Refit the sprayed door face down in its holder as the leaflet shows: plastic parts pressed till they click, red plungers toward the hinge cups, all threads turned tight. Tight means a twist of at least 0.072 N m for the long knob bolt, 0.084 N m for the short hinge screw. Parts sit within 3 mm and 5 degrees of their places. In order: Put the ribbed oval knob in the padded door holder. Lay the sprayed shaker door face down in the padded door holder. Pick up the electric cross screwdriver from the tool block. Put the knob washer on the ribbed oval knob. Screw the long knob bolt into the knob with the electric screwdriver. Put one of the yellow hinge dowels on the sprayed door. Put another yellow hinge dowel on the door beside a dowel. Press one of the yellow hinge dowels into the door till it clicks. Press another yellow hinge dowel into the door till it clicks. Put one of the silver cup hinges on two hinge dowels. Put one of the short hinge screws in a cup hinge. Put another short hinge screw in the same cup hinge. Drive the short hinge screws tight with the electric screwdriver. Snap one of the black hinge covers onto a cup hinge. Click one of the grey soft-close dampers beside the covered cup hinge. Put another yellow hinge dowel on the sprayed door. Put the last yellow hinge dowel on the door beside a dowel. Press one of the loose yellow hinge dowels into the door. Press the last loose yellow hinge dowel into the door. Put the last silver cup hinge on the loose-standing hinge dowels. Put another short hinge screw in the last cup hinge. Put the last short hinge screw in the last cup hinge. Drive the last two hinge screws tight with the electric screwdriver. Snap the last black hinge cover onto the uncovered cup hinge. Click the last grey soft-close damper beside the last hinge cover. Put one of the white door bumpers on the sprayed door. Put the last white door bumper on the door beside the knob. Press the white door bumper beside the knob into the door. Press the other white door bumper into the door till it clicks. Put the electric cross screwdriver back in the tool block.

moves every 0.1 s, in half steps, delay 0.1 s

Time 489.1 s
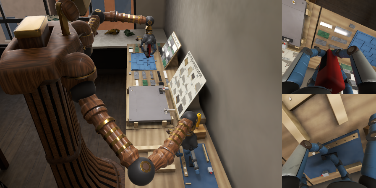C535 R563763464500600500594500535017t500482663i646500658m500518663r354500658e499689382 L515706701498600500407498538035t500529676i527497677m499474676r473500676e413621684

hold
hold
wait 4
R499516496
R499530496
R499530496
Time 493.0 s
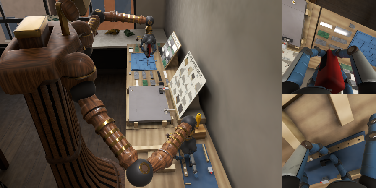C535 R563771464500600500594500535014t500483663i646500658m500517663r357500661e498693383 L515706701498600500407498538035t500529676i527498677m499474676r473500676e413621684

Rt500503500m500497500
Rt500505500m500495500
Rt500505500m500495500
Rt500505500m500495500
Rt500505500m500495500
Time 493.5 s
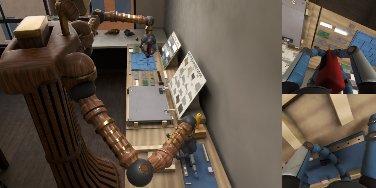C535 R563770464500600500594500535004t500488663i646500658m500512663r359500662e498693383 L515706701498600500407498538035t500529676i527498677m499474676r473500676e413621684

Rt500505500m500494500
Rt500501499i498500501m500498498r496500497
Ri497500503r498500498
Rt500500497i496500503r499500499
Ri496500503r501500501 Lt499481489m500536474r534495478
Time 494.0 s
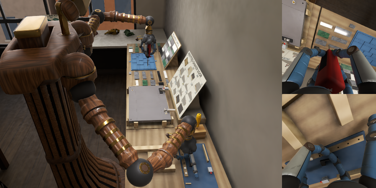C535 R563770464500600500594500535001t500490664i644500659m500511664r357500660e498693383 L515706701498600500407498538035t500529676i527498677m499474676r473500676e413621684

Ri498500501r503500503
R497496499r502500502
R497482499r501500500
R497466499e509480497
R498458501
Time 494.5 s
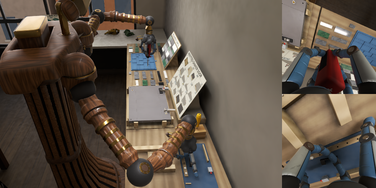C535 R563768464500600500594500535002t500489663i636500666m500511663r360500663e498692383 L515706701498600500407498538035t500529676i527498677m499474676r473500676e413621684

R496458508500502500500
R493464524500506500500
R490470544500508500500
R484476569500512500500e537504540
R481478585500518500500e544508552
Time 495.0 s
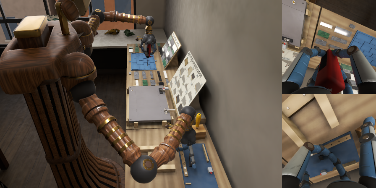C535 R562758472500600500595500530002t500489663i636500666m500511663r364500666e502689384 L515706701498600500407498538035t500529676i527498677m499474676r473500676e413621684

R478480595500520500500e547512562
R477480597501518502500e547514568
R477482597502518499500e545514573
R479486596502520499500e542514577
R479488598502520499500e541512581
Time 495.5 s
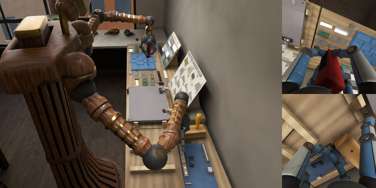C535 R556753498500600500599500512002t500489663i636500666m500511663r364500666e514692401 L515706701498600500407498538035t500529676i527498677m499474676r473500676e413621684

R477490599500518500500e539512586
R477490599500518500500e535510587
R477490597502520499500e531508589
R477488597502520499500e530500587
R477488597502518499500e541472585
